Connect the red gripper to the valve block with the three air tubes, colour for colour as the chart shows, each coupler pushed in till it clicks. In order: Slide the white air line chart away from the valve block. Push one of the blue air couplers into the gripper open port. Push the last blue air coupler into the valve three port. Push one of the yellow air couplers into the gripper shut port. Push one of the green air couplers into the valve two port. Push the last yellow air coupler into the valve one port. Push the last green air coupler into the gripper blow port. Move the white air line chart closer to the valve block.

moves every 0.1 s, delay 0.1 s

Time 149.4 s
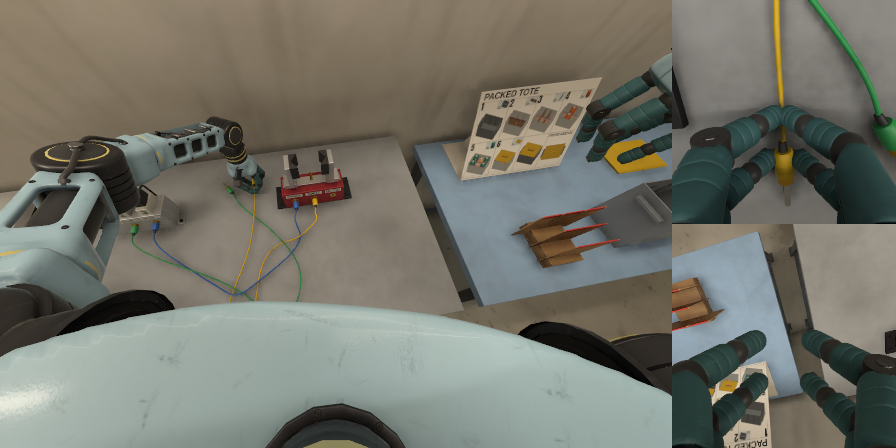C564 R597557307500600500400500507024t519480631i519520631m481520631r481480631e626530242 L430658360501600495401501489000t519503632i519493632m481487631r481513630e410566298

Lt500469477m500541469
L499498498
L499493498
L499485498
L499473498
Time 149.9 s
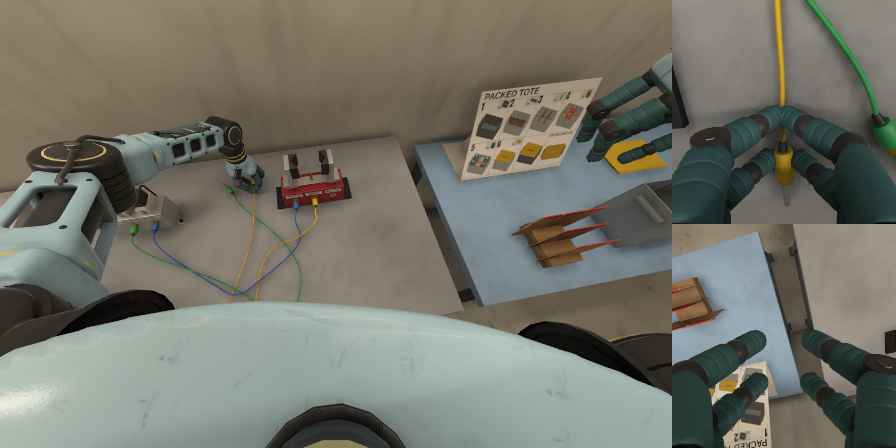C565 R597557307500600500400500507024t519480631i519520631m481520631r481480631e626530242 L430657359501600495401501489000t519503632i519493632m481487631r481512630e410565297

L496464492e480478493
L490459480e469473486
L482462464
L474471450
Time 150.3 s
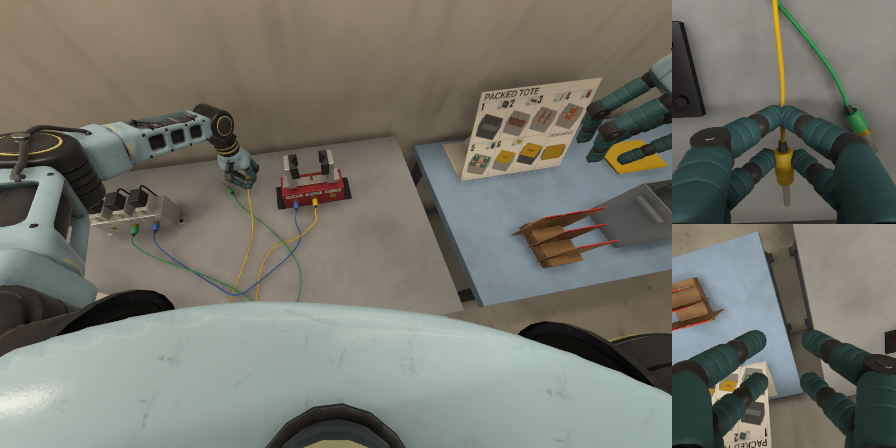C565 R597557307500600500400500507024t519480631i519520631m481520631r481480631e626530242 L428646356501600496401500489000t519503632i519493632m481487631r481512630e403559295

L469481440
L467489435
L467495433
L467498433499500500500
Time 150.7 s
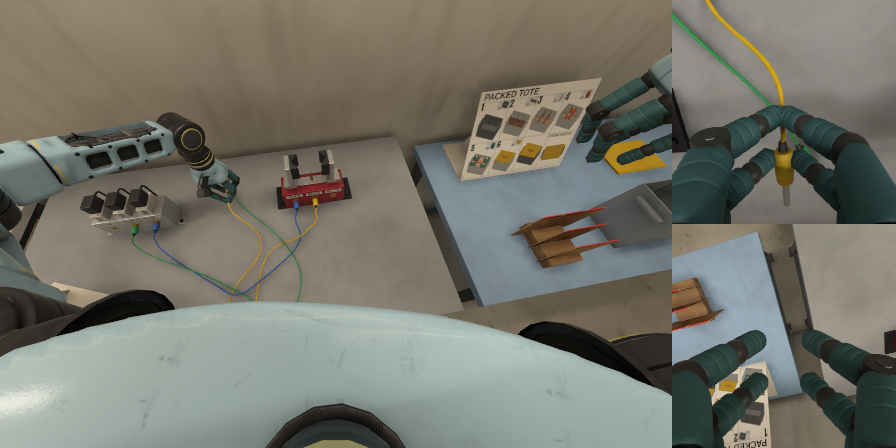C564 R597557307500600500400500507024t519480631i519520631m481520631r481480631e627530242 L418639337501600496401500489000t519503632i519493632m481487631r481512630e387553280

L465499435
L460500437
L454501443
L446501450
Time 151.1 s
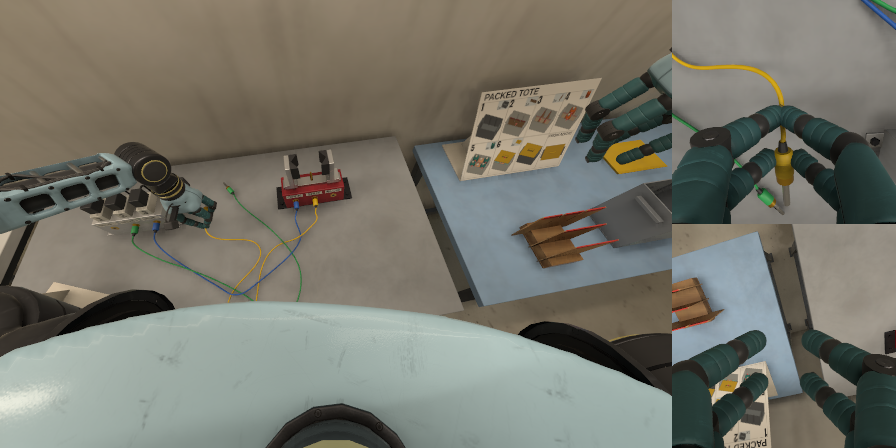C564 R597557307500600500400500507024t519480631i519520631m481520631r481480631e626530242 L406639316501600496401500489000t519503632i519493632m481487631r481512630e377550260

L440502459
L434502468500500500500e498492459
L431502475e500496468
Re500502501 L430502479e500498476
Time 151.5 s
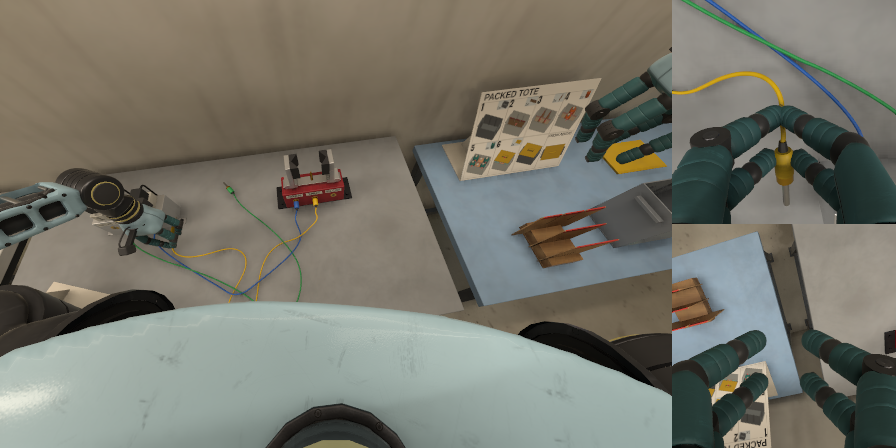C564 R597557307500600500400500507024t519480631i519520631m481520631r481480631e627529242 L386640304501600496401501489000t519503632i519493632m481487631r481512630e374546242

L429502480e501498485
L429502481e501499492
L430503481r500460470e500500498
Re500499500 L432503483e500503502
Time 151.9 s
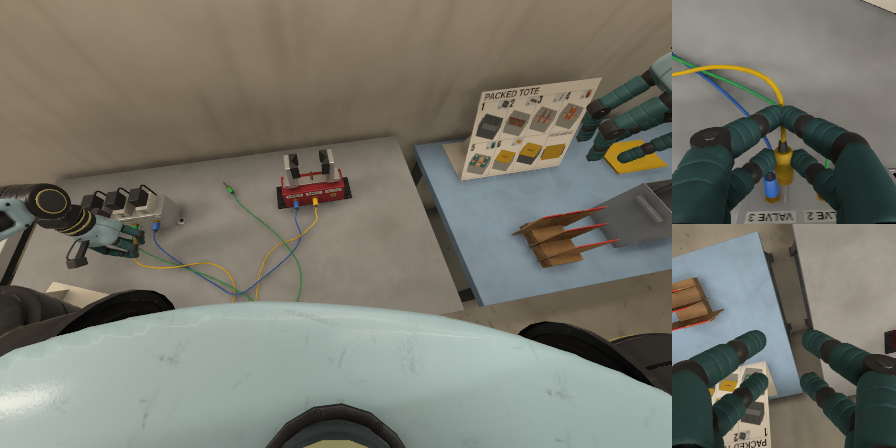C564 R597556307500600500400500507024t519480631i519520631m481520631r481480631e627530243 L362640297502600496401501489000t519503632i519493632m481488631r481512630e374545236

L440505487
L453510495
L467515503
L481517509
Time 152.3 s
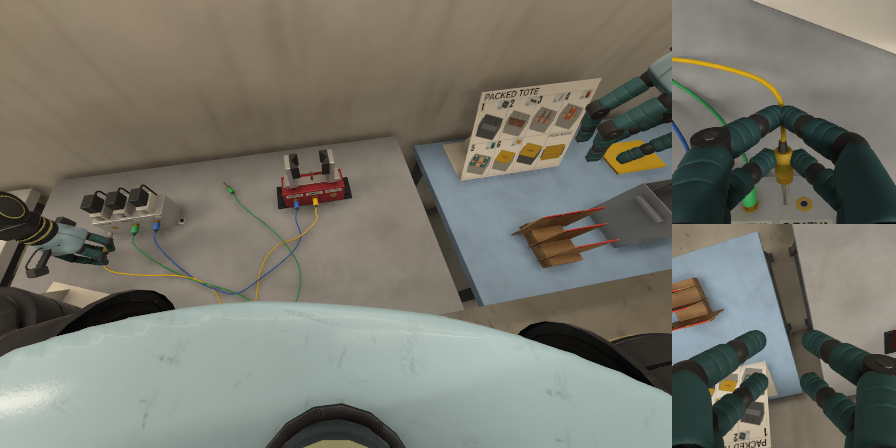C564 R597557307500600500400500507024t519480631i519520631m481520631r481480631e627530243 L343643294502600496401502489000t519503632i519493632m481488631r481512630e374546239

L491515510
L497509507
L499504503501501501500
hold
